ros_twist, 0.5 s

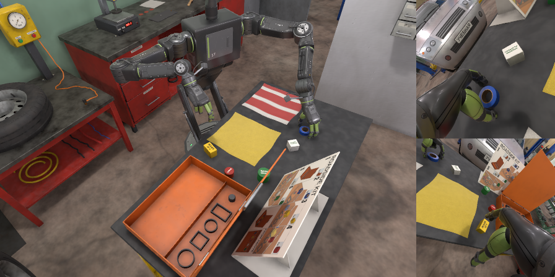R 399 -272 168, -1 0 -100, 99 16 -1, 96, tips 15 -12 123, 23 106 124, 6 106 125, -10 40 66, -21 39 60. L 640 171 17, -1 0 -100, -99 11 1, 71, tips 15 -3 124, 24 -90 126, 6 -90 125, -10 -40 66, -21 -39 59. Base. Camera 1203 -647 932, -62 30 -73, 49 87 -5

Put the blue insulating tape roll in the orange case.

right_twist: {linear: {x: 0.000, y: 0.000, z: 0.000}, angular: {x: 0.00, y: 0.00, z: 0.00}}
right_gripper: {position: 0.096}
right_thumb: {thumb_x: 0.000, thumb_y: 0.000, thumb_z: 0.000}
right_index: {index_x: 0.000, index_y: 0.000, index_z: 0.000}
right_middle: {middle_x: 0.000, middle_y: 0.000, middle_z: 0.000}
right_ring: {ring_x: 0.000, ring_y: 0.000, ring_z: 0.000}
right_little: {little_x: 0.000, little_y: 0.000, little_z: 0.000}
left_twist: {linear: {x: 0.000, y: 0.000, z: -0.010}, angular: {x: 0.00, y: 0.00, z: 0.00}}
left_gripper: {position: 0.065}
left_thumb: {thumb_x: 0.000, thumb_y: -0.010, thumb_z: 0.000}
left_index: {index_x: -0.001, index_y: 0.008, index_z: 0.000}
left_middle: {middle_x: 0.002, middle_y: 0.012, middle_z: 0.001}
left_ring: {ring_x: 0.000, ring_y: 0.000, ring_z: 0.000}
left_little: {little_x: 0.000, little_y: 0.000, little_z: 0.000}
cmd_vel: {linear: {x: 0.000, y: 0.000}, angular: {z: 0.000}}
